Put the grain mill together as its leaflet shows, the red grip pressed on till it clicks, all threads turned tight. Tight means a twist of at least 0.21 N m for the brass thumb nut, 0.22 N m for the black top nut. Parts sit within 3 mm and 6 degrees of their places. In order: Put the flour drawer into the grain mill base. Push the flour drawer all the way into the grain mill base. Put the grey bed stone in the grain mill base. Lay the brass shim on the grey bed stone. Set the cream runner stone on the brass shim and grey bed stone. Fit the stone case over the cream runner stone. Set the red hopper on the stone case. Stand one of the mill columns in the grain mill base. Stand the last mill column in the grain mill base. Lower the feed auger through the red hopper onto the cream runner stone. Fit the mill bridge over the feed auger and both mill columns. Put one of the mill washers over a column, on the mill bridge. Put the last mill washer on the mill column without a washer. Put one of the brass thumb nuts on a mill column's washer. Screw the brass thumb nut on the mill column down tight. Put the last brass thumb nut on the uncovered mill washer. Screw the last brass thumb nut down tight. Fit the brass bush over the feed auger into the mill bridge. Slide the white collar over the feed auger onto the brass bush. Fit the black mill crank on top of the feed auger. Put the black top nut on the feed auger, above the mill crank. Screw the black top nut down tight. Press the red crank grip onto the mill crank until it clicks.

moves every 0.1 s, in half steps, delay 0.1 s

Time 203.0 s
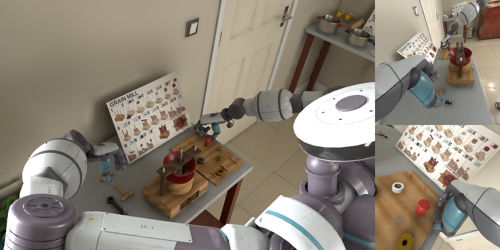C541 R551810586493600495409495540007t524538633i526578635m508554593e670704536 L460751464530595492473500404056t521480653i530403655m505404655e446655344

Ri500495500
R500502500i501495500
Rt500502500i501495500
Rt500497500i500499500
Rt500500499i500498499m500500498
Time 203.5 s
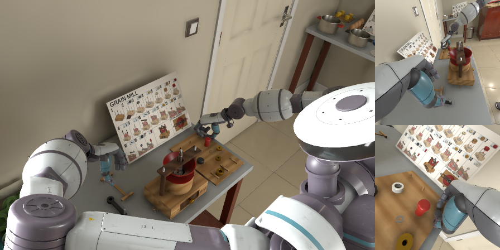C541 R551810586492600495409495540000t524543633i527573636m508554593e670704536 L460751464530595492473500404056t521480653i530403655m505404655e446655344

Rm500499496
Rt500503500i500497499
Rm500500496
Rm500500496
Rm500500496
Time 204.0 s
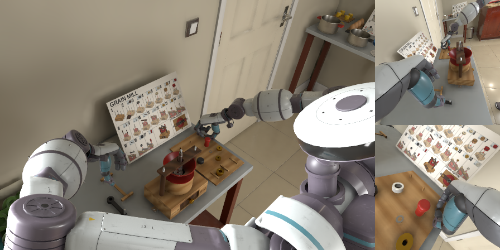C541 R551810586493600495409495540000t524543633i527572636m508554588e670704536 L460751464530595492473500404056t521480653i530403655m505404655e446655344

Rm500500497
hold
R500500500m500501498
R500490500
R500472500
